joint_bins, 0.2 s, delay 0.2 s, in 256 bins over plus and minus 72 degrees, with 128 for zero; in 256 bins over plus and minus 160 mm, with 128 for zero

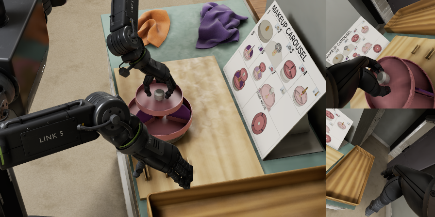R joints -5 118 16 121 95 -55 44, 463 -319 378, 0 0 -100, 100 0 0, 81, tips 13 -10 103, 18 89 104, 3 90 105, -11 90 102, -24 88 86. L joints 93 55 -116 138 35 -75 100, 413 162 147, -1 -1 -100, -100 -4 1, 39, tips 13 -13 105, 20 -65 105, 5 -65 105, -8 -34 55, -18 -32 50. Torso joints 832. Base. Camera 516 -969 1205, -6 71 -70, 100 8 0

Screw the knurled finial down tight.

128 128 128 128 128 128 129 255 128 128 128 128 128 128 128 128 128 128 128 128 128 128 128 140 100 120 113 174 123 180 124 128 127 128 128 128 128 128 128 128 128 128 128 128 128 128 128 128 128 128
